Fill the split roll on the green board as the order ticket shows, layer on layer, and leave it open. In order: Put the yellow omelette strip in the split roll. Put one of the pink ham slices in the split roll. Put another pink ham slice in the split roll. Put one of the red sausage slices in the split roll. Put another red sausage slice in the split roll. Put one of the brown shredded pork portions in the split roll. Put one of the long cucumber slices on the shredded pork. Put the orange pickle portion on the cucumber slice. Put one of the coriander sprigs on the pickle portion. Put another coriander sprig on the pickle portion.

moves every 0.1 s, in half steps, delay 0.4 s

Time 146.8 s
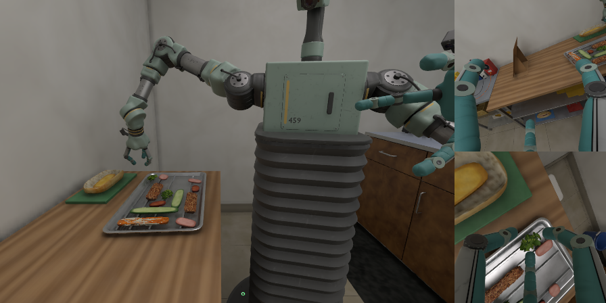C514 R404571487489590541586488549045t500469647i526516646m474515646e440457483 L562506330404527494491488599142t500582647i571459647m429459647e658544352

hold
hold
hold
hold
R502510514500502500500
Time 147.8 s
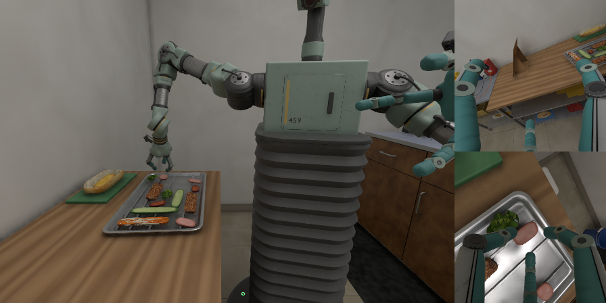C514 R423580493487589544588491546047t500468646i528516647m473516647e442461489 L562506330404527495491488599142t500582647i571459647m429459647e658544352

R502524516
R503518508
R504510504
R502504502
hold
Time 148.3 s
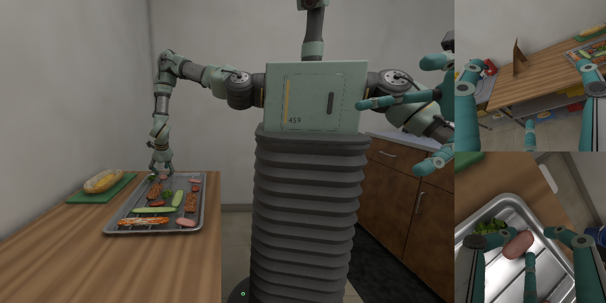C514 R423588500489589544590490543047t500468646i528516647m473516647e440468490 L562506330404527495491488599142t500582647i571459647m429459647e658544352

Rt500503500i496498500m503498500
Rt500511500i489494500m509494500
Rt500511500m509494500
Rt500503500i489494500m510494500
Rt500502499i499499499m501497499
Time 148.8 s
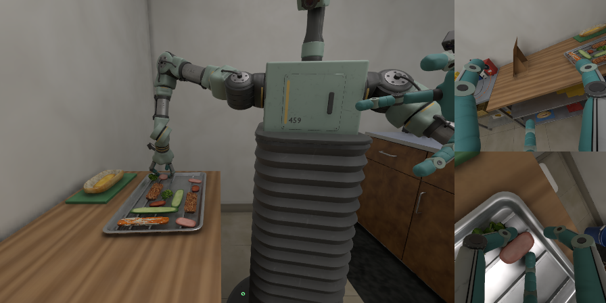C514 R423590500489589544590490543046t500469646i528516647m473516646e440470491 L562506330404527494491488599142t500582647i571459647m429459647e658544352

Rt500504498i499499498m502496498
R502498502
R502492500
R502482500
R502466500
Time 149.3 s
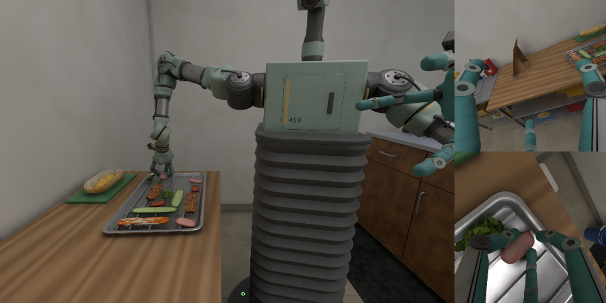C514 R423590500489589544590490543031t500474647i517510646m480514647e440470491 L562506330404527494491488599142t500582647i571459647m429459647e658544352

R502450502
R502440502
R502440502i499500500m504495498
R502456502
hold
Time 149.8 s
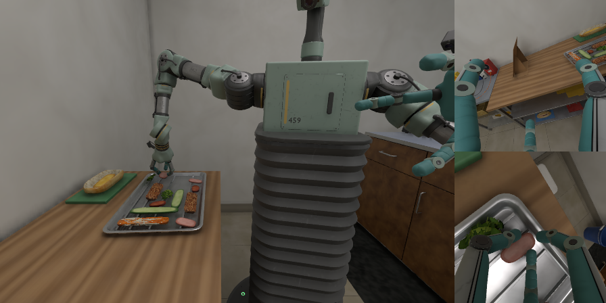C514 R423587500489589544590490543030t500476646i516509645m479515647e440468491 L562506330404527494491488599142t500582647i571459647m429459647e658544352

hold
hold
hold
hold
R486476496m505497498
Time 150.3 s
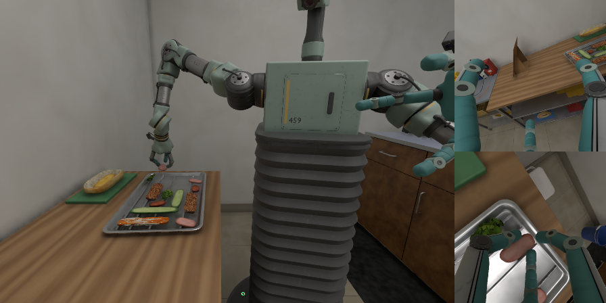C514 R423578500489589544590490543029t500476646i516509645m479514647e445459491 L562506330404527494491488599142t500582647i571459647m429459647e658544352

R467458490498500498500
R434450481497500494500
R407460472495498489500e477484455
R383472463495498487500e464510458
R372480460493498487500
R370484458493498487500
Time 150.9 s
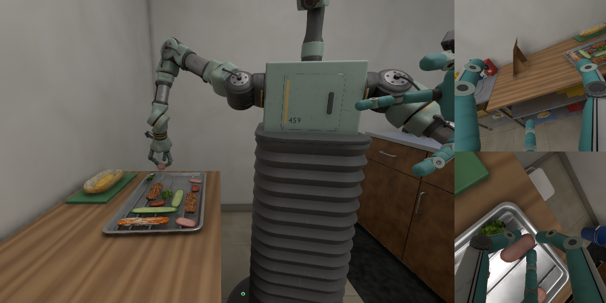C514 R420575500489589544590490543029t500476646i516509645m480515647e445456489 L562506330404527494491488599142t500582647i571459647m429459647e658544352

R372484458493498487500
R374488458493498487500m503495498
R378498459493498487500
R395524464495498489500
R416550473497498494500
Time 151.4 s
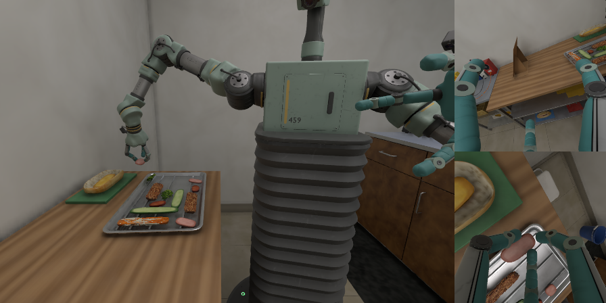C514 R396569492497591541588484544028t500476646i516509645m480515647e438458481 L562506330404527495491488599142t500582647i571459647m429459647e658544352

R449560486498498498500
R474554495
R492532501
hold
hold
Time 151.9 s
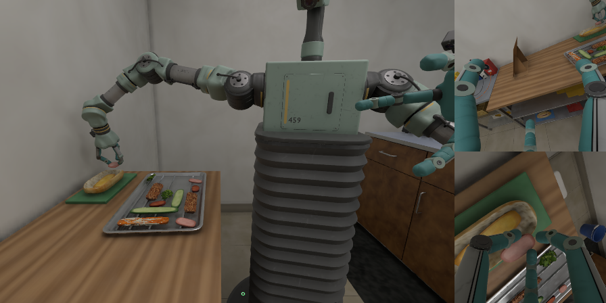C514 R372572484505593536586477545028t500476646i516509645m480515647e426477469 L562506330404527494491488599142t500582647i571459647m429459647e658544352

hold
hold
Rt500502500m503496499
Rt500501500m501499500
Rt500499500i501500500m499500500
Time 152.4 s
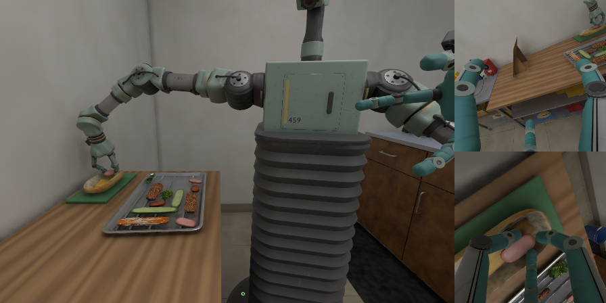C514 R368580483505593536586477546028t500476646i516509645m480514647e423485465 L562506330404527494491488599142t500582647i571459647m429459647e659544352

Rt500498500i502501500m498501500
Rt500496499i504502500m497502499
Rt500495500i504503500m496502500
Rt500494500i510506501m494502500
Rt500495500i509505501m495501500
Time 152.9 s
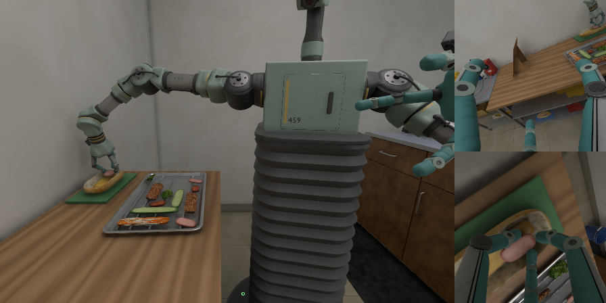C514 R368580483505593536586478546030t500475647i516509645m479515647e423485465 L562506330404527494491488599142t500582647i571459647m429459647e659544352

Ri508504501m496500500
Ri504502501
R502492500t500499500i503501501m498500500
R502470500
R502440502
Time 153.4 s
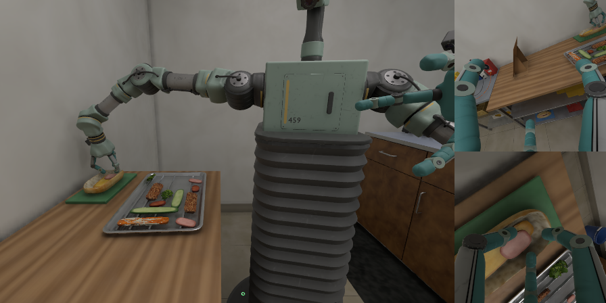C514 R368580483505593536586478546046t500468646i526515646m473517647e423485465 L562506330404527494491488599142t500582647i571459647m429459647e659544352

R502404502e515448526
R504380502
R504370502
R504370502
R502382502500500498500
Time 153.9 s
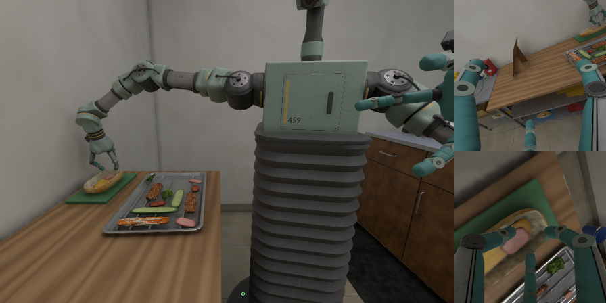C514 R368574483505593536586478546051t500467646i529516647m471517647e424482466 L562506330404527494491488599142t500582647i571459647m429459647e659544352

R502402500
R502438500
hold
R502490502
hold
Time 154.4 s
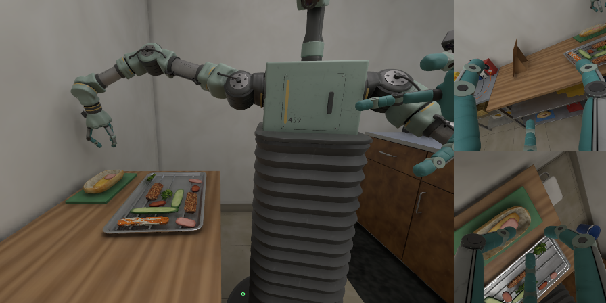C514 R368547483505593536586477546051t500467646i529516647m471517647e429467470 L562506330404527494491488599142t500582647i571459647m429459647e659544352

hold
hold
B497501503
B491502507
B483503512
B476503516
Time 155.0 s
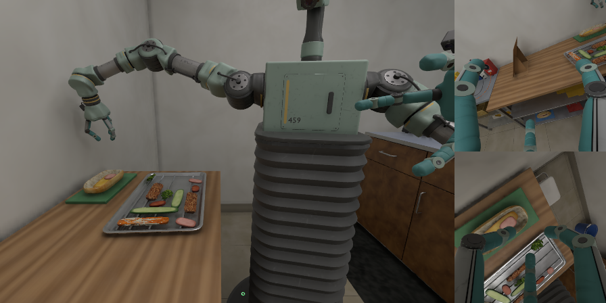C514 R368542483506593536586477546051t500467646i529516647m471517647e430463470 L562506330404527495491488599142t500582647i571459647m429459647e658544352

B469504521
B463506526
B458507530
B452507534
B447507537
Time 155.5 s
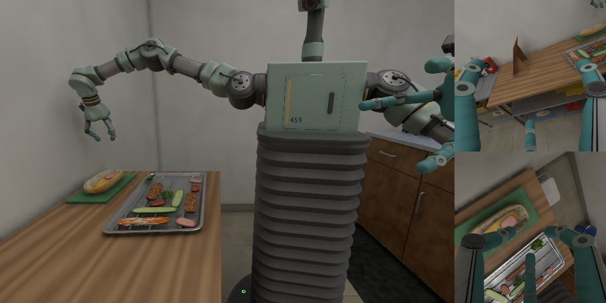C514 R368542482505593537584477549051t500467646i529516647m471517647e432463472 L567506335404527492488488599142t500582647i571459647m429459647e664544361

B442508541
B438509544
B434509547
B431509548
B429509550
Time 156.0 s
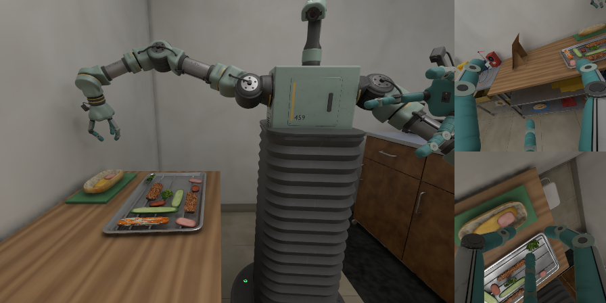C514 R372542482500593537578477558051t500467646i529516647m471517647e436463478 L586506359406527481477488597142t500582647i571459647m429459647e679544395

B427509551
B426509552
B426510552
B426510552
B427509552
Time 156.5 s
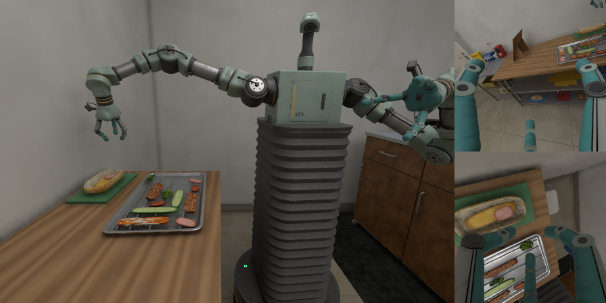C514 R377542483494593536567477570051t500467646i529516647m471517647e440463489 L609506398410527465461488591142t500582647i571459647m429459647e694544449

B428509551
B431509549
B434509546
B438508544
B442508541
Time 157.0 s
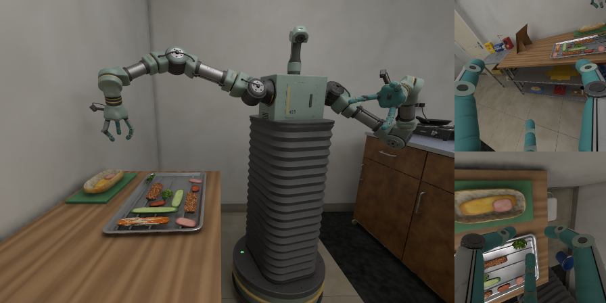C514 R382542484487593534553477582051t500467646i529516647m471517647e443463502 L626506445419527448444488582142t500582647i571459647m429459647e700544511

B446508538
B451507534
B457506530
B464505526
B470505522
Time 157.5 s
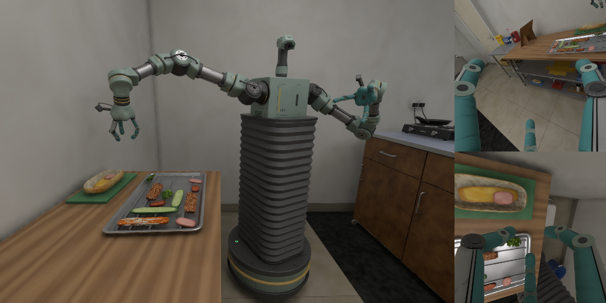C514 R386542486482593532538477590051t500467646i529516647m471517647e443463514 L633506488429527435431488571142t500582647i571459647m429459647e695544565

B476504517
B483503512
B490502507
hold
hold
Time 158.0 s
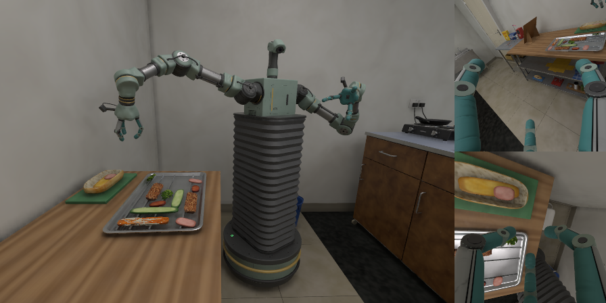C514 R388542487478593530528477593051t500467646i529516647m471517647e443463521 L634505516436527428424488564142t500582647i571459647m429459647e687544599

hold
hold
hold
hold
hold
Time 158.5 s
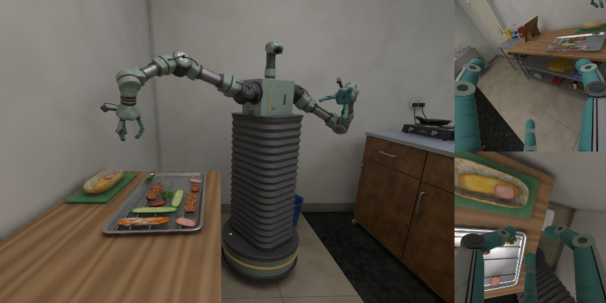C514 R389542487478593529526477594051t500467646i529516647m471517647e442463523 L634506522438527427422488562142t500582647i571459647m429459647e685544607

hold
hold
R502498502 L500500502
R500508504e500512498 L500508504e500510498
R500522504e500528498 L499522506e500526498
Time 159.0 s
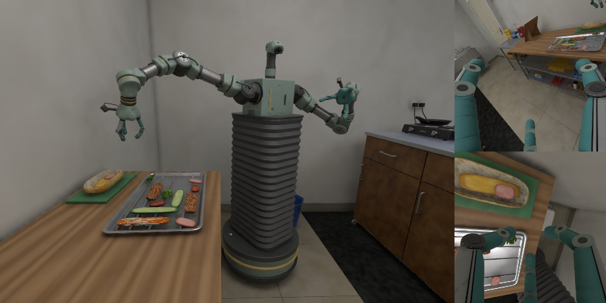C514 R389542488478593529526477594051t500467646i529516647m471517647e442463523 L634506522438527427422488562142t500582647i571459647m429459647e685544607

R500540504e500546498 L502540504e500542498
R502554502e500556496 L502556502e498556502
R502560502e500558496 L502560502e498560504
R502558502e500558496 L500560502e498558504
R500550504e500554498 L500552504e500554500
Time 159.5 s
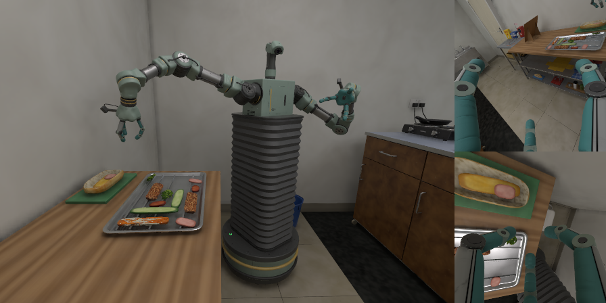C514 R389544487478593529526477594051t500467646i529516647m471517647e442464523 L634507522438527427422488562142t500582647i571459647m429459647e685546607

R500548504e500554498 L500550504e500552498
R500548504e500554498 L502548504e500550496
R500548504e500554498 L502548504e500550496
R502548502e500554498 L500548502e500552496
R502542502e502550498 L500542502e503548494
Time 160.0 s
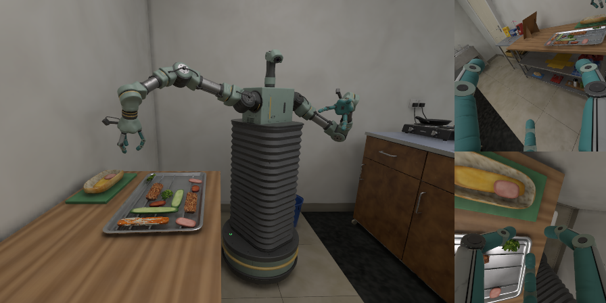C514 R389557487478593529526477594051t500467646i529516647m471517647e442476523 L634520522438527427422488562142t500582647i571459647m429459647e684558608

R502530502e502540500 L500530502e503538490
Le505520492
hold
hold
hold
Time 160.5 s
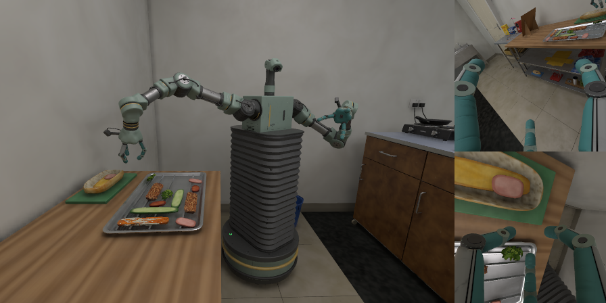C514 R389568487478593529526477594051t500467646i529516647m471517647e442488523 L634531522438527427422488562142t500582647i571459647m429459647e685569608

hold
R526500501502492504500
R556502500503484506500
R589502500507474511500 L502500504
R611504500508468515500
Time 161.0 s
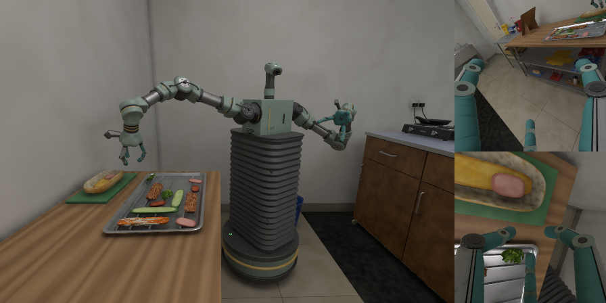C514 R389570488478593529526477594051t500467646i529516647m471517647e442491523 L634533522438527427422488562142t500582647i571459647m429459647e685572607

R623504499508464517500
R629506500506462517500
R631506500506460517500e532460487
R633508500506460519500
R633508500504462519500
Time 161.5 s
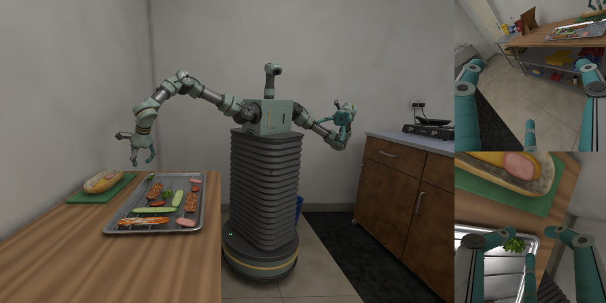C514 R401570487468590529515475596051t500467646i529516647m471517647e445482526 L634533522438527427422488562142t500582647i571459647m429459647e685572607

R633508502504462519500
R631508502502462518500
R629508502502462518500
R623512501500464518500
R614518502498466516500
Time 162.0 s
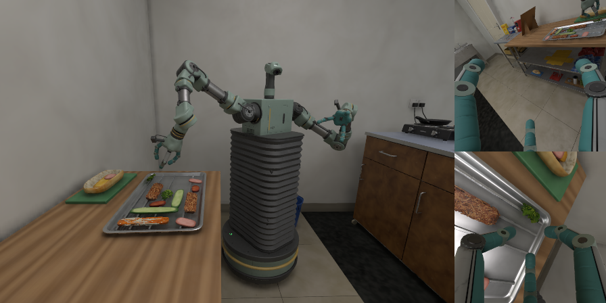C514 R429572485448583521491470595051t500467646i529516647m471517647e453473522 L634533522438527427422488562142t500582647i571459647m429459647e685572607

R590528502498472514500
R564532503499480510500
R534524502
R516512502
R504502502
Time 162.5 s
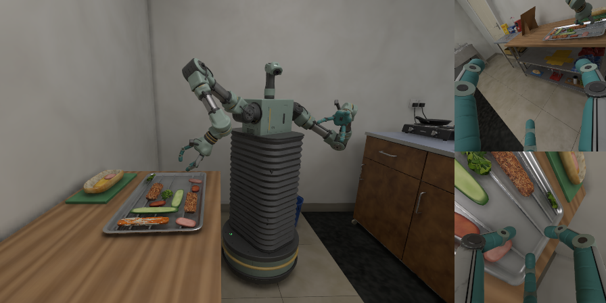C514 R456574484433574505469466589051t500467646i529516647m471517647e463474507 L634533522438527427422488562142t500582647i571459647m429459647e685572607

hold
hold
hold
hold
hold
